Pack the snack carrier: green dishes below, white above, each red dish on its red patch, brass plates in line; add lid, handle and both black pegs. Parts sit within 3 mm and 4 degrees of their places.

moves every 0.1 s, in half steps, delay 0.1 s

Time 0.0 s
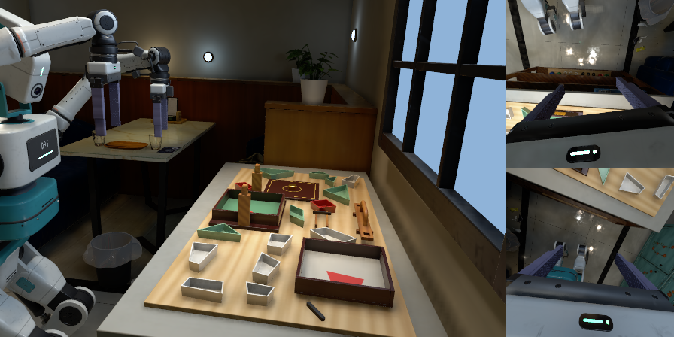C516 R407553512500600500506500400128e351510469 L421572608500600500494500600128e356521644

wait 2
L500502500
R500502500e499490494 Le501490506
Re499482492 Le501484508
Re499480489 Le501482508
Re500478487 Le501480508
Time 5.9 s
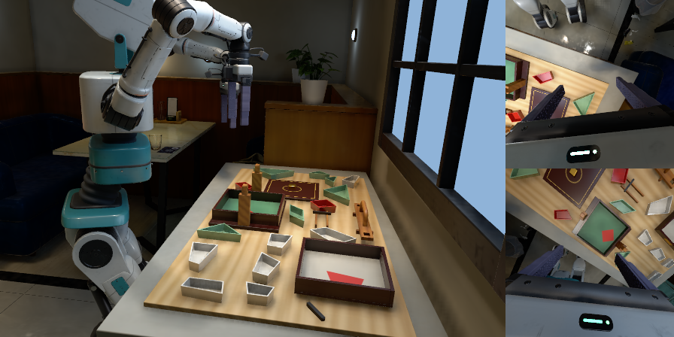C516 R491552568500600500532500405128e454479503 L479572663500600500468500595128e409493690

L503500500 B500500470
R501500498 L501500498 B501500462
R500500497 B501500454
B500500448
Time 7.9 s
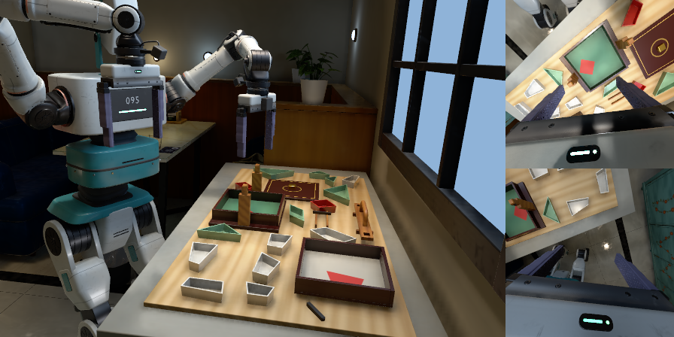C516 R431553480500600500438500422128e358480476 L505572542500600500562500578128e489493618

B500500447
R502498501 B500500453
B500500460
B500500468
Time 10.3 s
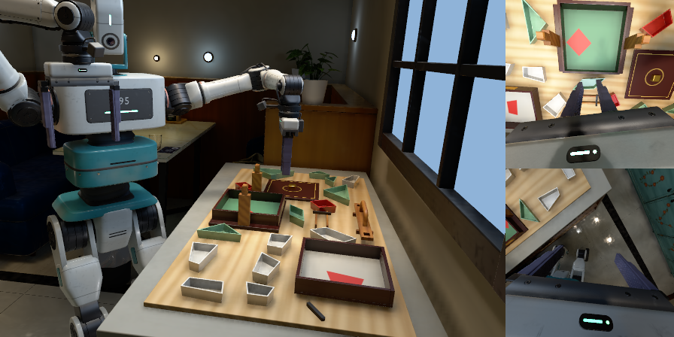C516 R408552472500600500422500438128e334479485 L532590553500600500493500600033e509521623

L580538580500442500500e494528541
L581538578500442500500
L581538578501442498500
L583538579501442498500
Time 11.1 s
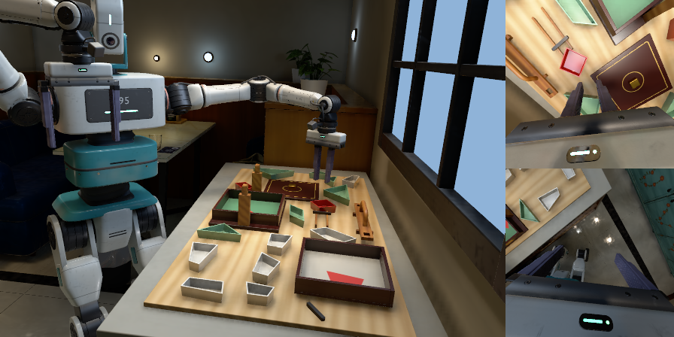C516 R408552472500600500422500438128e334479485 L568607589499600500417499556033e509532634

L571532568500450497500
L560530554501460498500
L545528537501470498500
L528524522500482497500
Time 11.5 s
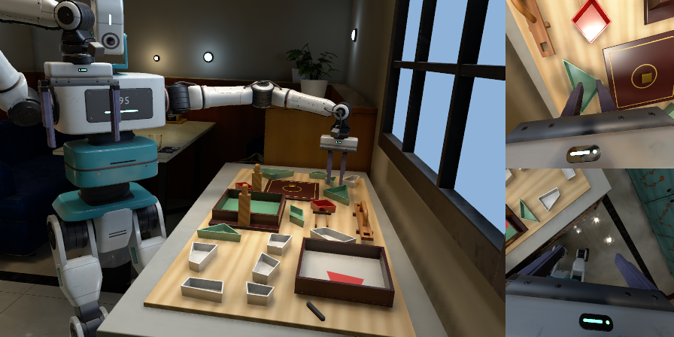C516 R408552472500600500422500438128e334479485 L582614603499600500403499524033e511536626

L514520511500490497500
L508512503501496498500
hold
hold
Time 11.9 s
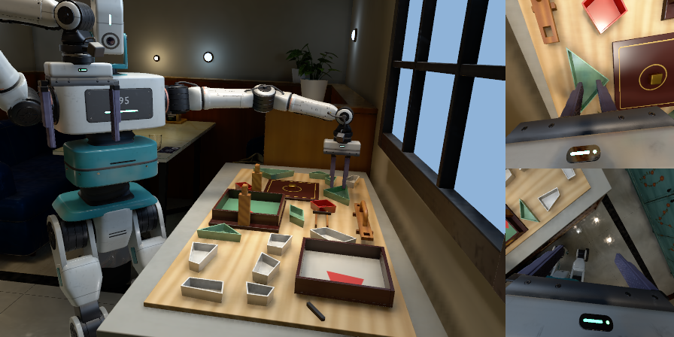C516 R408552472500600500422500438128e334479485 L585618605500600500401500517033e513539621

hold
hold
L500508497
L501514496
L501516496500502500500
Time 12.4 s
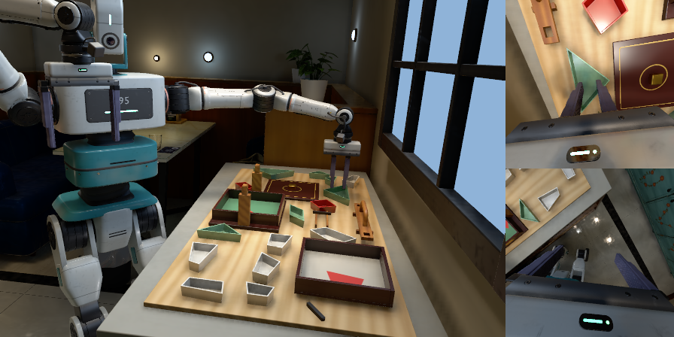C516 R408552472500600500422500438128e334479485 L585618605500600500401500517033e513539620

L501518498
L500518500
L500518500
L500518500
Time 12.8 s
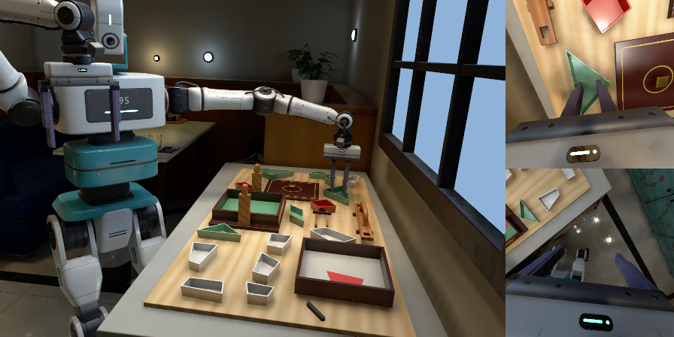C516 R408552472500600500422500438128e334479485 L586622605500600500402500518033e513541619

L500514500500500500529
L500510500
L501504498
hold
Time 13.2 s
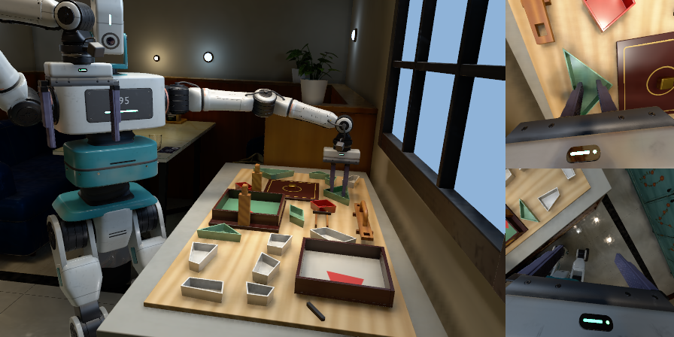C516 R408552472500600500422500438128e334479485 L586625605500600500402500518033e513543618

hold
hold
hold
hold
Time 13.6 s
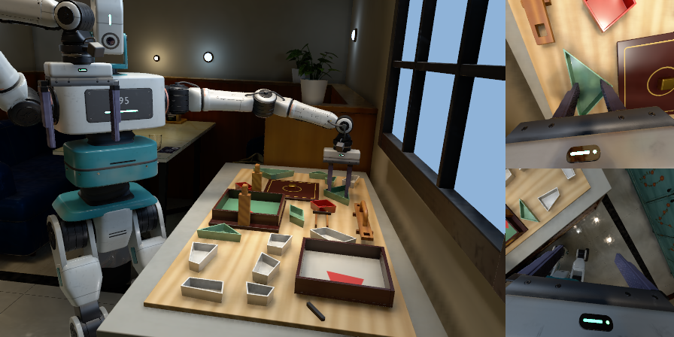C516 R408552472500600500422500438128e334479485 L586625604500600500402500518052e513543618

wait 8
L500486500
L497472498
L489462491
L480460487
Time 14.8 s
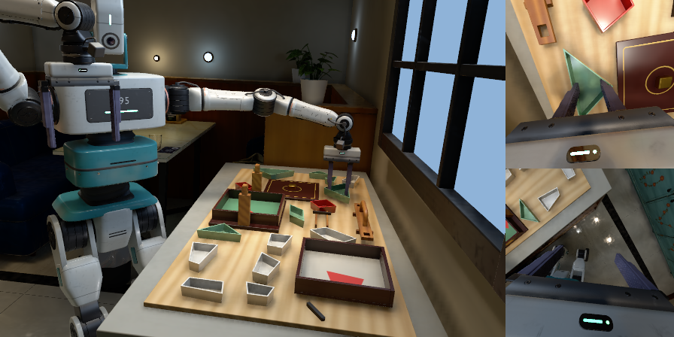C516 R408552472500600500422500438128e334479485 L586622604500600500402500518052e513541619

L458466470
L434476451
L418480439
L407480430499500502500
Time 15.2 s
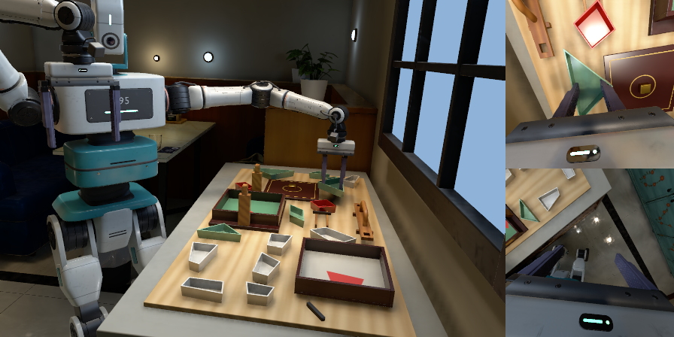C516 R408552472500600500422500438128e334479485 L577615598500600501402500518052e510536631

L404480425
L401482426
L401486426499498502500
L400488427
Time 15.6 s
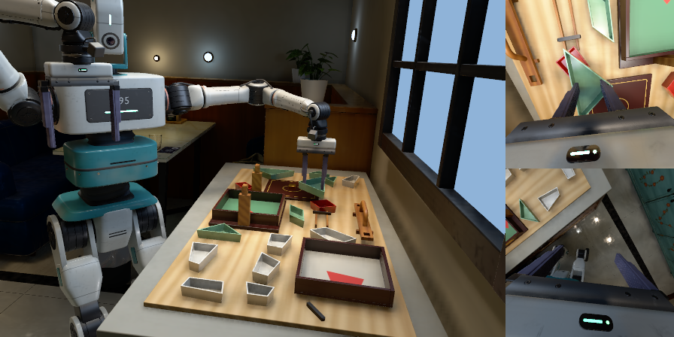C516 R408552472500600500422500438128e334479485 L556611582501600500402501517052e507536639

L401492426
L401496426
L404498431
L414498438e511480466
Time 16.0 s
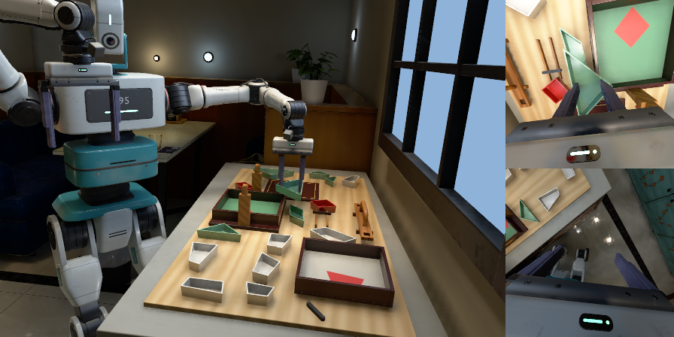C516 R408552472500600500422500438128e334479485 L535609566501600500401501516052e508535637

L434504451
L453508463
L469516478
L486516489
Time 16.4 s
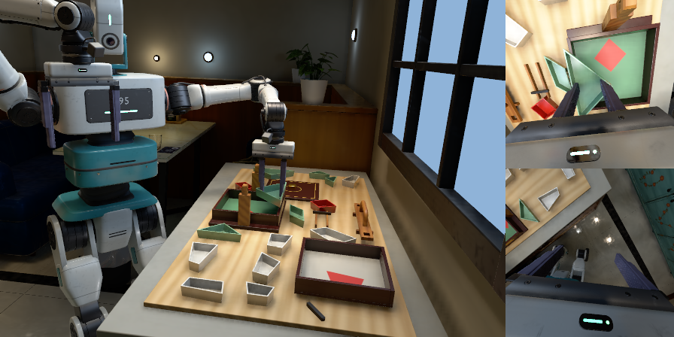C516 R408552472500600500422500438128e334479485 L519610556501600500401501516052e510532629

L495512496
hold
hold
L500498500
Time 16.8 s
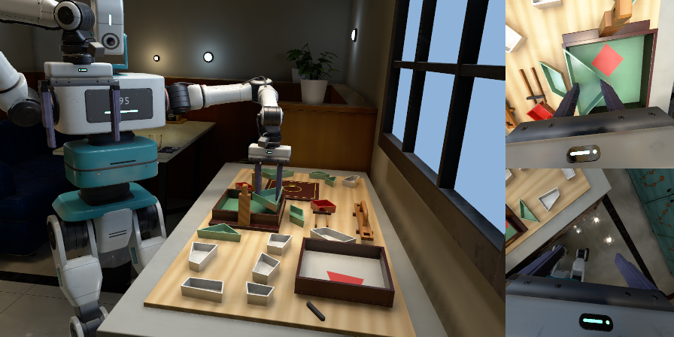C516 R408552472500600500422500438128e334479485 L517613554500600500401500517052e510532628

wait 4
L500504500
L498510499500498500500
L498512499
L500512500
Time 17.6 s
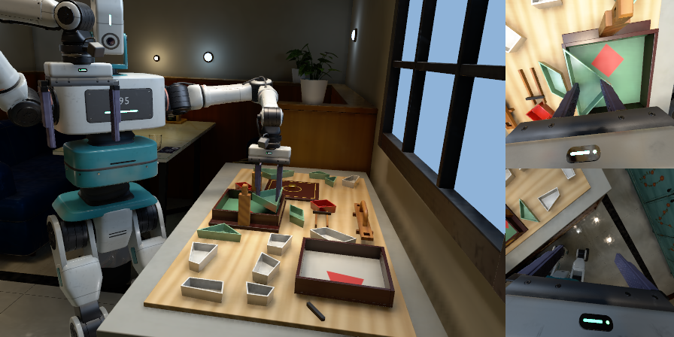C516 R408552472500600500422500438128e334479485 L517614554500600500401500516052e510533628

L500512500
L500512500
L500512500
L500512500
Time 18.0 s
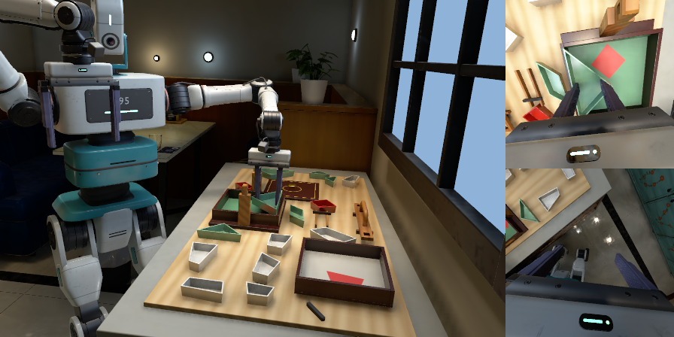C516 R408552472500600500422500438128e334479485 L517617554500600500401500516052e511533627

L500514500
L500516500
L500516500
L500512500500500500490
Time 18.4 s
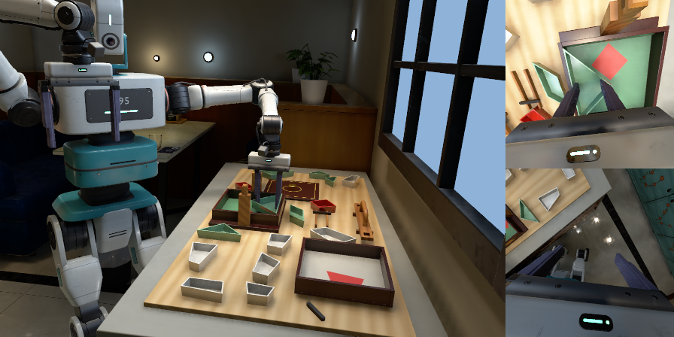C516 R408552472500600500422500438128e334479485 L517620554500600500401500516052e511534627

L500508500
hold
hold
hold
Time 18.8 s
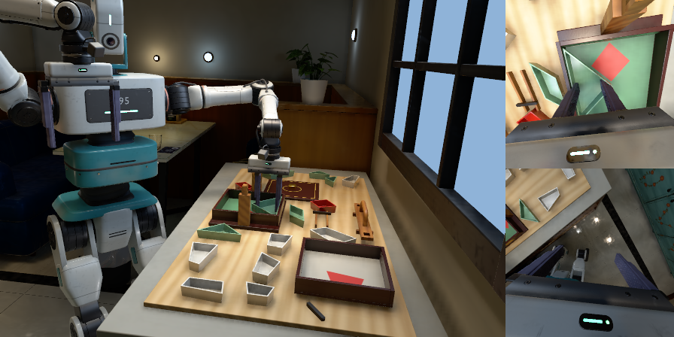C516 R408552472500600500422500438128e334479485 L517622554500600500401500516052e511535626

hold
hold
L500486500
L500468500
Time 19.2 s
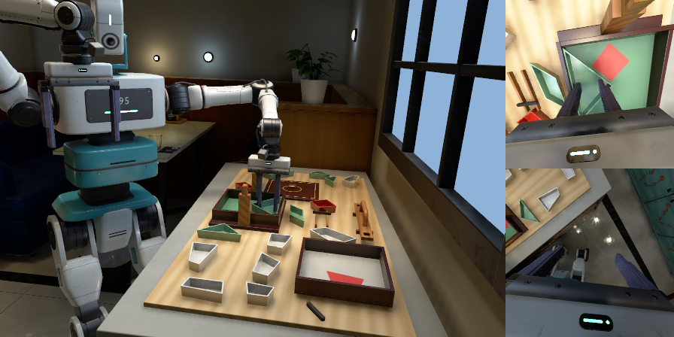C516 R408552472500600500422500438128e334479485 L517622554500600500401500516042e511535626

L500454503
L500446510500496500500
L501436531502488501500
L505430555502478501490
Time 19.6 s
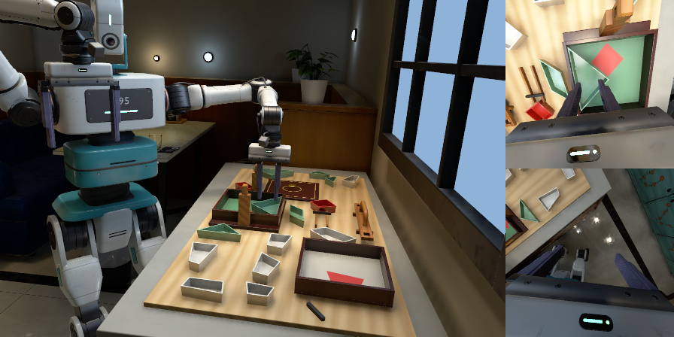C516 R408552472500600500422500438128e334479485 L518611556500600500401500513042e510533629

L506424573500470500500
L508422585500466500500
L507428589502462501500
L509442593503462502500
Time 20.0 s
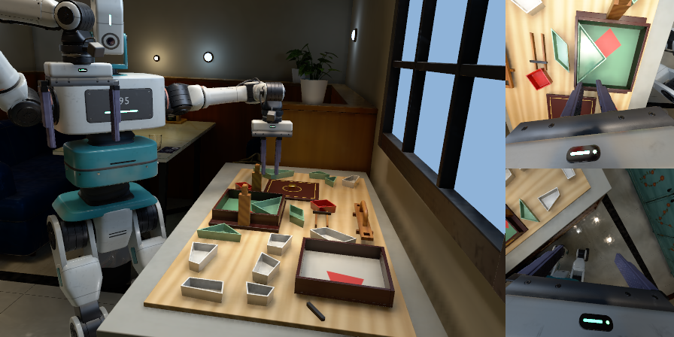C516 R408552472500600500422500438128e334479485 L519594572500600499400500490032e504536644

L510470601503458500500
L510498611503454500500e447562562
L510522617502452501500e437564562
L510538614502452501500e427538565
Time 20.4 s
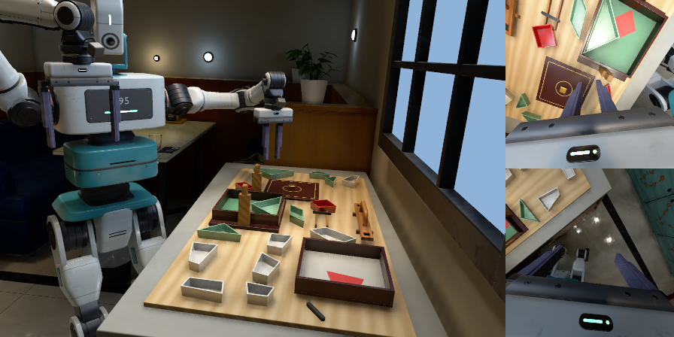C516 R408552472500600500422500438128e334479485 L521589595500600499409500458032e494546658

L510544614504452501500e417512567
L510542614503454500500e415492561
L511542613501454498500e414472555
L512544615503454500500e424476542
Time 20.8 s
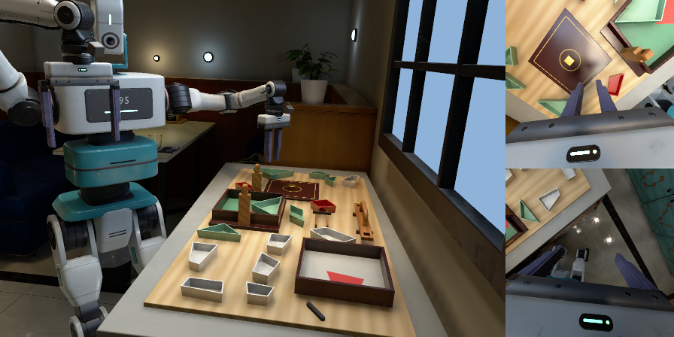C516 R408552472500600500422500438128e334479485 L523599620500600499430499429032e476551672

L511542613503454500500
L510542611500454500500
L509540609500456500500
L508538600501460498500e461510511
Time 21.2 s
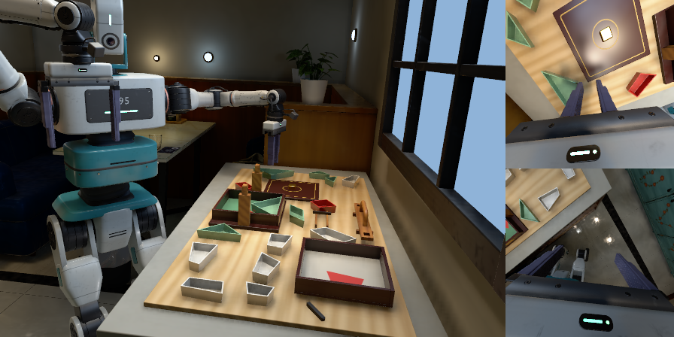C516 R408552472500600500422500438128e334479485 L526608645499600499459499409032e461548680

L507534579501468498500e472514506
L504530556503476500500
L503526535503484500500
L502524520
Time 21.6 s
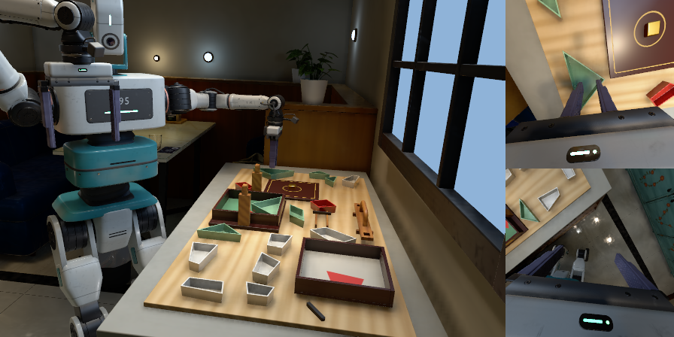C516 R408552472500600500422500438128e334480485 L527615661500600500481500402032e455550681

L502514507500498500500
hold
hold
hold
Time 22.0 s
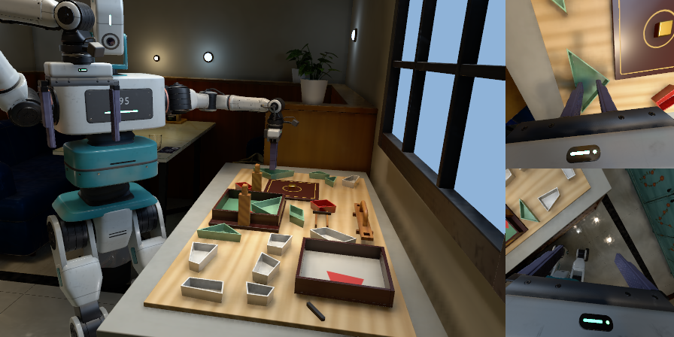C516 R408552472500600500422500438128e334479485 L527618663499600500483500402032e455550681

hold
L500510500501500498500
L500520500
L500526500
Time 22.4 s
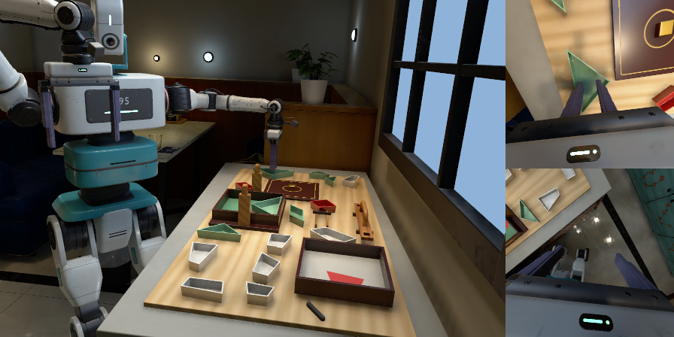C516 R408552472500600500422500438128e334479485 L527619662500600501482501402032e455550681

L500526500e498512499
L500520500
L500516500498498499529
L500510500
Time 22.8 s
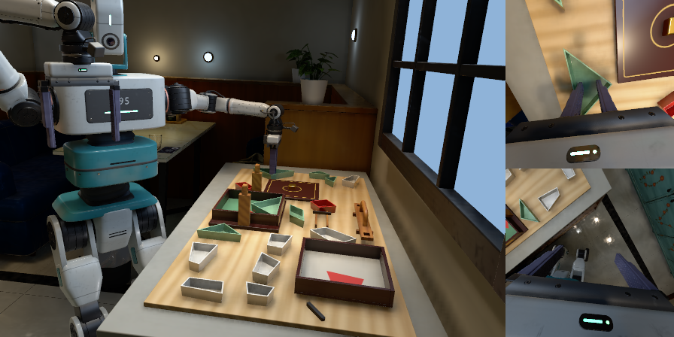C516 R408552472500600500422500438128e334479485 L527624663500600500483500402032e455552681

L500504500500500500500
hold
hold
hold
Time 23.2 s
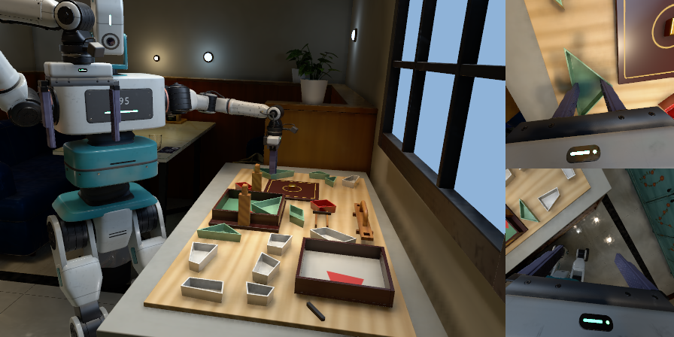C516 R408552472500600500422500438128e334479485 L527625662501600500483500401052e454552681

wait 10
L498486499
L500470497
L497460490
L494454475e503496500
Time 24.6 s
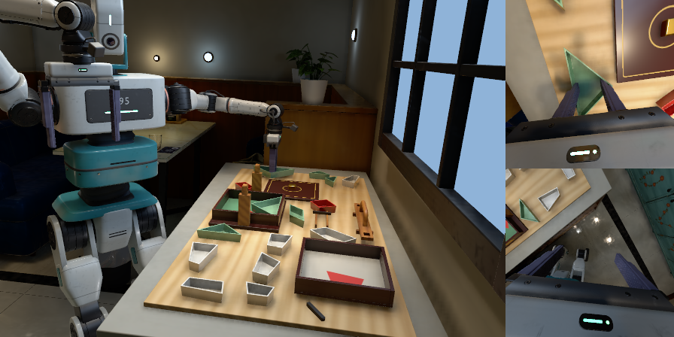C516 R408552472500600500422500438128e334479485 L527622662500600500483500401052e454551681

L489450446
L484448417
L479446400
L477444393500498500500
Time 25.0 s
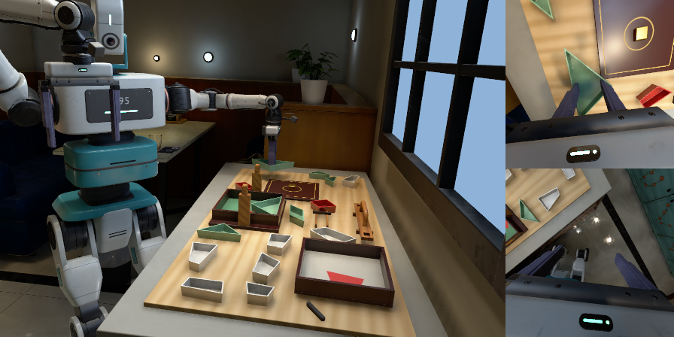C516 R408552472500600500422500438128e334479485 L525611651501600500483500401052e456550681

L475444392e544472489
L475444392e553458483
L475444389e568464474
L476444388499500502500e578482464
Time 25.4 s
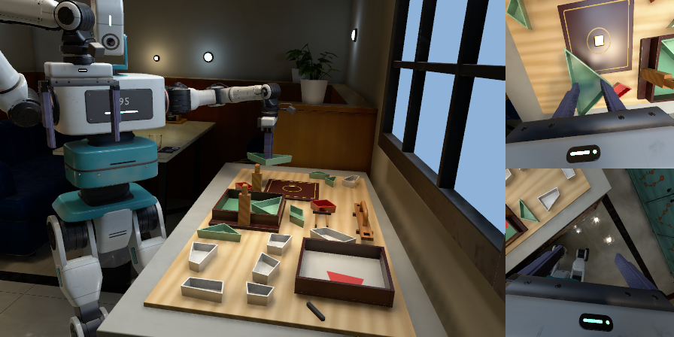C516 R408552472500600500422500438128e334479485 L519599627501600501484501401052e465543679

L476448388e587498453
L476454388499498502500
L474472384
L474488381
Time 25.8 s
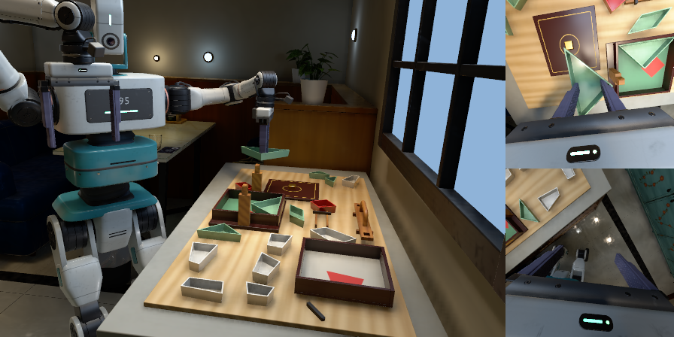C516 R408552472500600500422500438128e334479485 L514588603501600501485501401052e484541668

L476498388
L479506400
L485526425
L490548451
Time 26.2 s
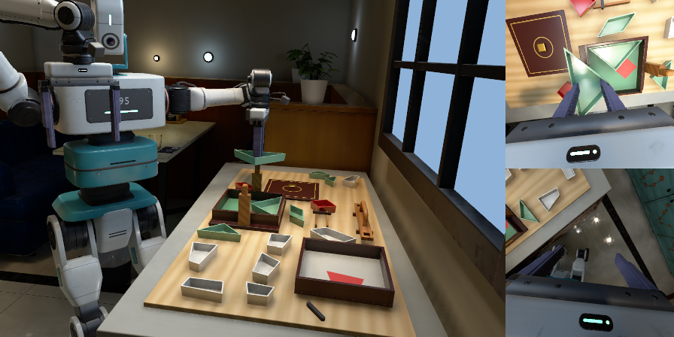C516 R408552472500600500422500438128e334479485 L508587578500600501485501401052e501540649

L494574472
L497588485
L498580493
L500560497
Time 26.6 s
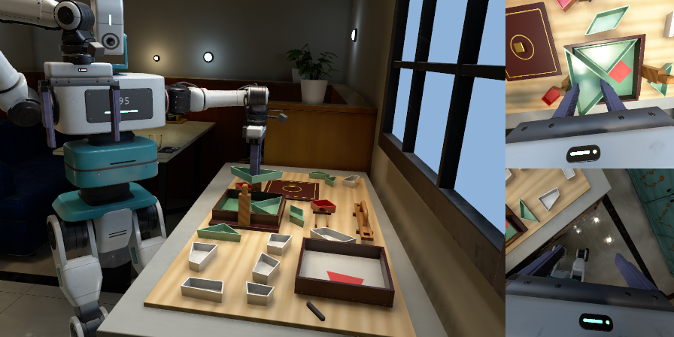C516 R408552472500600500422500438128e334479485 L507602570500600501485501401052e504542644

L502542501
L502526501
L499512502
hold
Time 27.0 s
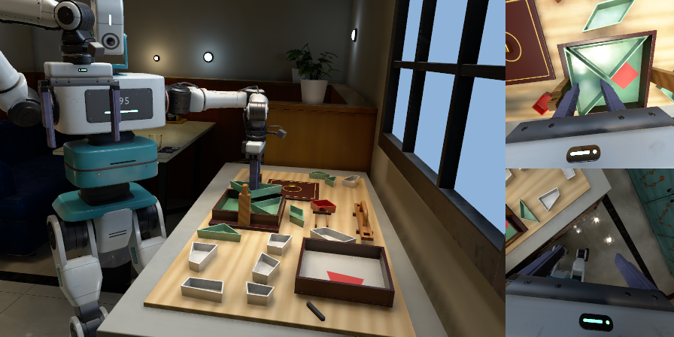C516 R408552472500600500422500438128e334479485 L507612570500600501485501401052e504543645

hold
hold
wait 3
L503504500500498500500
L503510500
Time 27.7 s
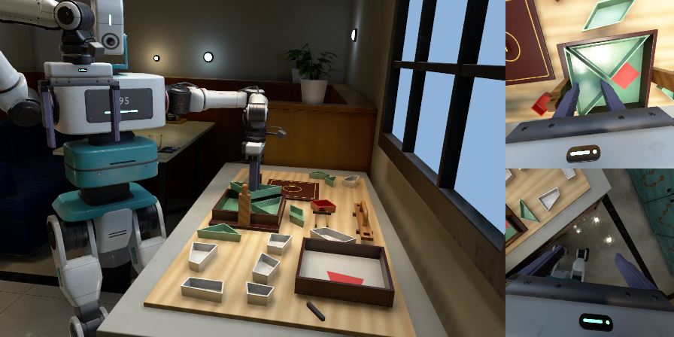C516 R408552472500600500422500438128e334479485 L507613570500600500485500401052e504543645

L500512500
L500512500
L500512500
L500512500
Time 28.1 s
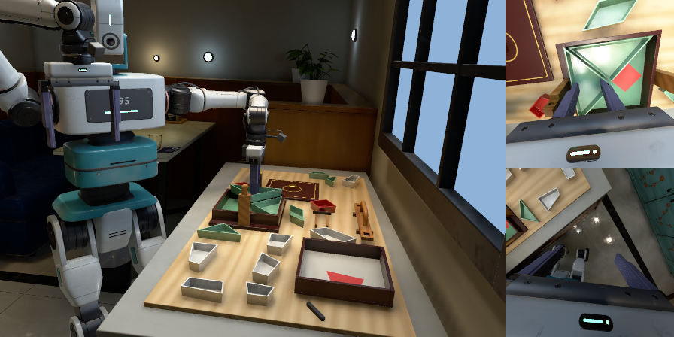C516 R408552472500600500422500438128e334479485 L507616570500600500486500401052e504543645

L500512500
L500512500
L500514500
L500516500
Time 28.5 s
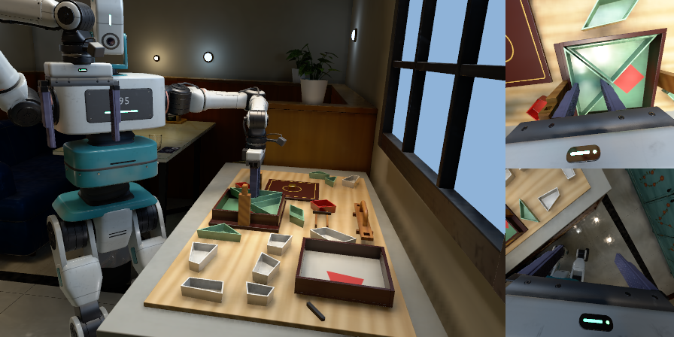C516 R408552472500600500422500438128e334479485 L507619570500600500486500401052e504544645

L500514500
L500512500499500502490
L500508500
hold
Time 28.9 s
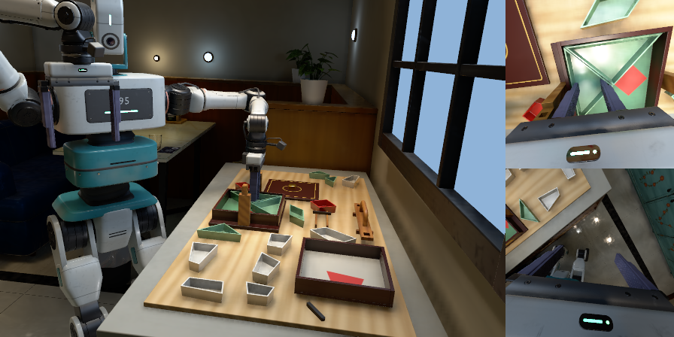C516 R408552472500600500422500438128e334479485 L507622570499600500486500401052e504544644

L500500500
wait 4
L500500500500500500519
L500498500
hold
hold
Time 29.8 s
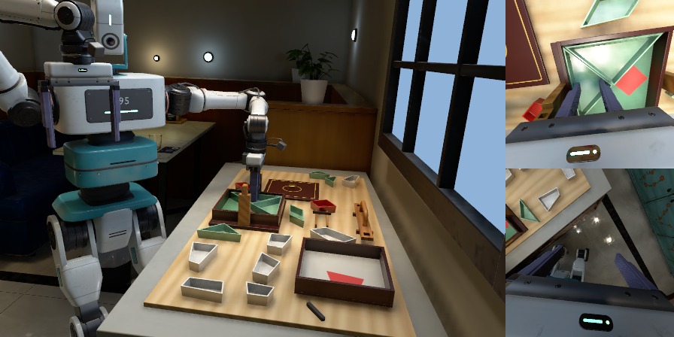C516 R408552472500600500422500438128e334479485 L507622570499600500486500401051e504544645

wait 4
L500498500
L500496500500500497500
hold
L497498500500500500490
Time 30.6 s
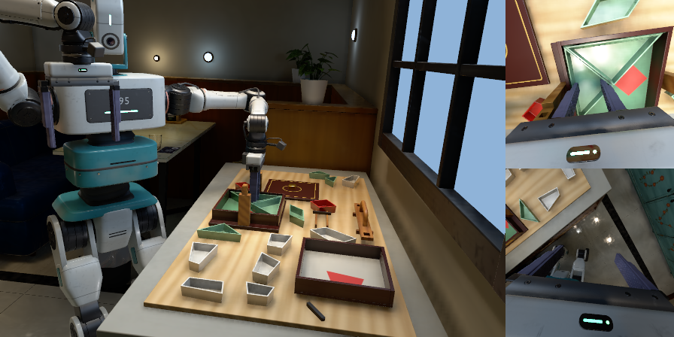C516 R408552472500600500422500438128e334479485 L507621570500600500486500401053e504544645

L497500500
L497502500
hold
hold
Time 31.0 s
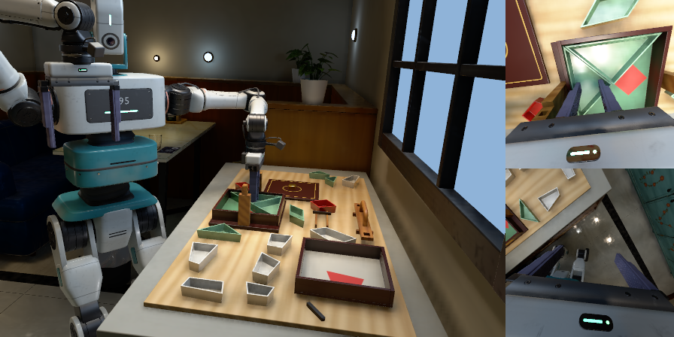C516 R408552472500600500422500438128e334479485 L507621570500600499486500401043e504544645

hold
hold
hold
L500498500500500500519
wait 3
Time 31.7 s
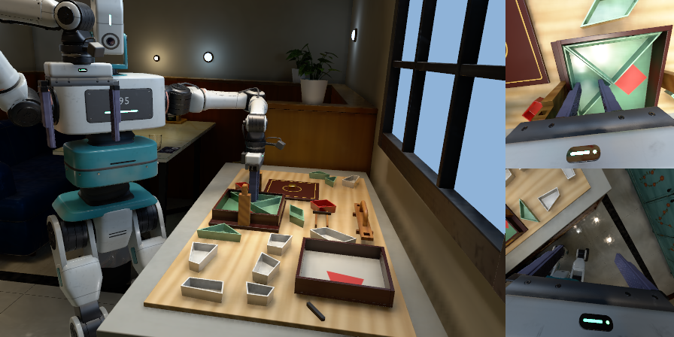C516 R408552472500600500422500438128e334479485 L506621570500600500486500401046e504544645

hold
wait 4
L502498501
L502496501
L499496502500500500500
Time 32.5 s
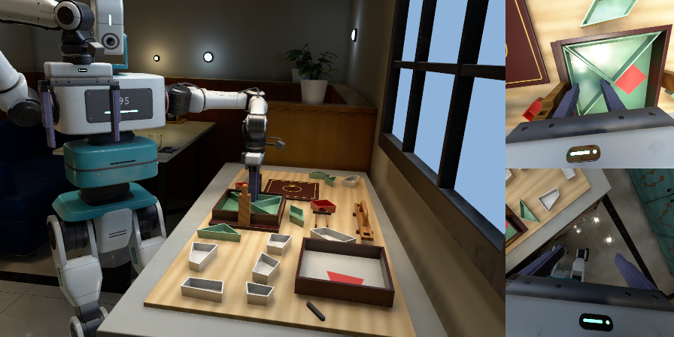C516 R408552472500600500422500438128e334479485 L506621570500600499485500401052e504544645

L496498502500502500490
L496500502
L499502502
hold
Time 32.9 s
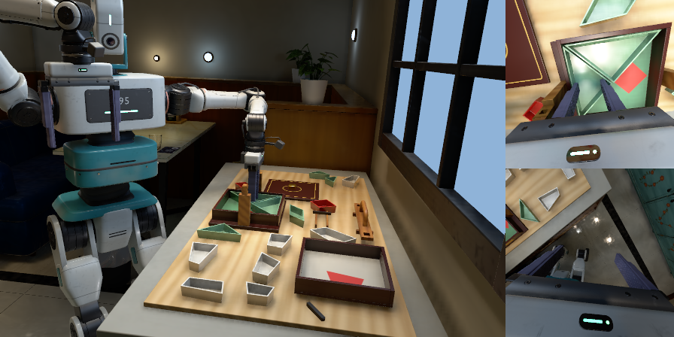C516 R408552472500600500422500438128e334479485 L506621570500600499484499401047e504544645

hold
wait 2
L500484500
L498468499
L498454496
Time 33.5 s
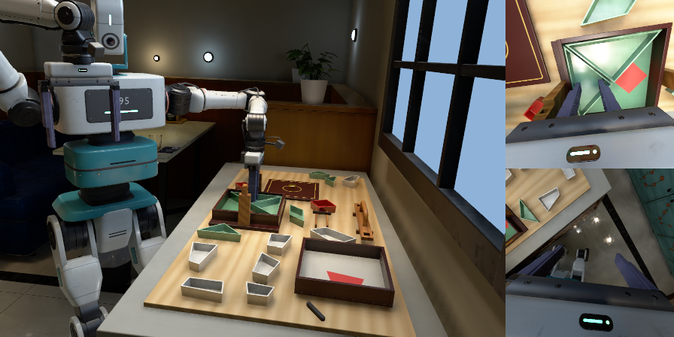C516 R408552472500600500422500438128e334479485 L506620571500600500485500401042e503544645

L497444490
L489438469
L479438443502502501465e533494437
L470436421e540490409
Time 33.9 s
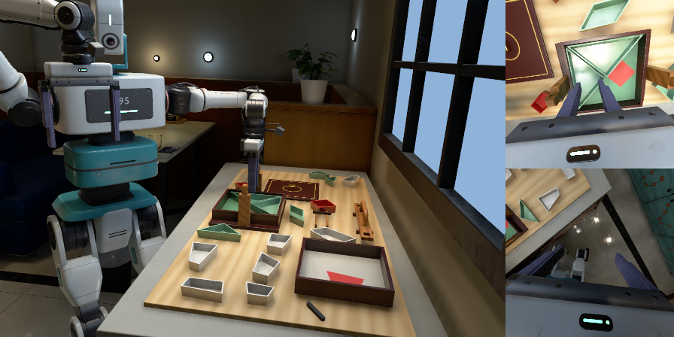C516 R408552472500600500422500438128e334479485 L505608567500600499485499401042e505543643

L466434410e539488394
L464436406e528488385
L463442408e519480388
L465470415
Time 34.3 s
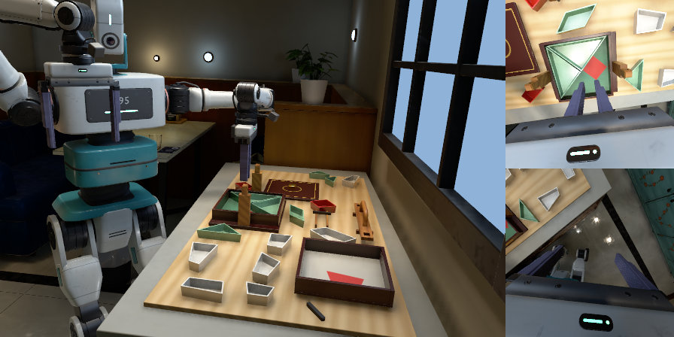C516 R408553472500600500422500438128e334479485 L497594548500600500484500401013e513540620

L470504418
L468540417
L468566414
L470582424
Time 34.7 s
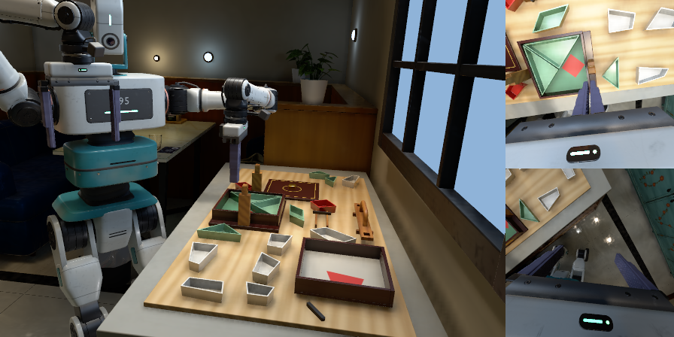C516 R408552472500600500422500438128e334479485 L490593530500600501484501401005e514540599

L475586435
L482576451
L487560465
L493544479
